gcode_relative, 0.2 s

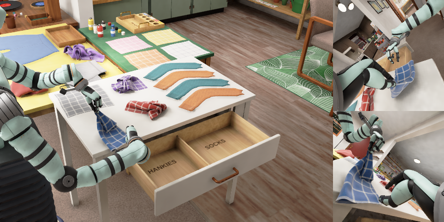R 515 -181 899, 10 68 -73, 36 66 66, 12, tips 13 22 104, 13 56 105, 5 36 62. L 441 -36 972, 10 -14 -99, -58 79 -17, 0, tips 12 -32 106, 14 -44 106, 6 -38 53. Base. Camera -6 -1325 1853, 45 71 -55, 85 -52 2

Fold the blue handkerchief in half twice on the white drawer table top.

T1 G91 G1 X-5.9 Y0.9 Z2.9 A0.7 B2.9 C-5.3 S12.1
T2 G91 G1 X0.5 Y-4.2 Z2.6
